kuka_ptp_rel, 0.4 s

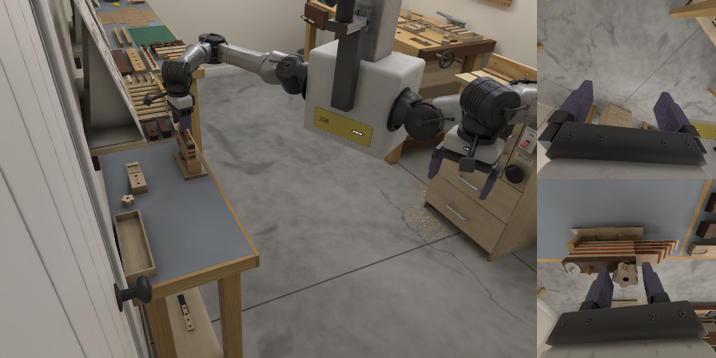R joints 52 91 -46 124 -86 94 -131, 353 -457 148, 0 0 -100, -28 -96 0, 46. L joints 10 114 11 123 122 -94 35, 322 410 316, 0 0 -100, 0 -100 0, 94. Torso joints 358. Base. Camera 1080 531 784, -62 -52 -59, -65 76 2

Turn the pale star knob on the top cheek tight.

R: PTP_REL {A1 -0.65, A2 -0.05, A3 0.59, A4 -0.51, A5 0.07, A6 0.04, A7 -25.98}
